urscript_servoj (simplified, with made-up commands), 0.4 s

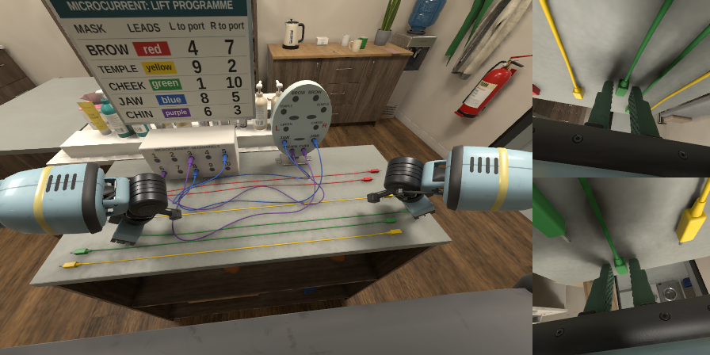R joints 121 62 -127 111 -122 93 -37, 429 -487 17, 1 -64 -77, 100 1 1, 21. L joints 112 45 -116 113 67 -105 160, 426 353 18, 0 65 -76, -100 0 1, 21. Torso joints 455. Base. Camera 164 -7 486, 68 -7 -73, -10 -100 0
right: servoj([2.1089, 1.0888, -2.2131, 1.9304, -2.1208, 1.6281, -0.6383])
right: rq_move(207)
left: servoj([1.9602, 0.7932, -2.0268, 1.9740, 1.1762, -1.8291, 2.7925])
left: rq_move(207)
set_torso([0.455])
set_base([0.000, 0.000, 0.0000])

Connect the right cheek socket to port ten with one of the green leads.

right: servoj([2.1081, 1.0891, -2.2128, 1.9308, -2.1241, 1.6264, -0.6411])
right: rq_move(255)
left: servoj([1.9593, 0.7927, -2.0262, 1.9728, 1.1749, -1.8283, 2.7925])
left: rq_move(255)
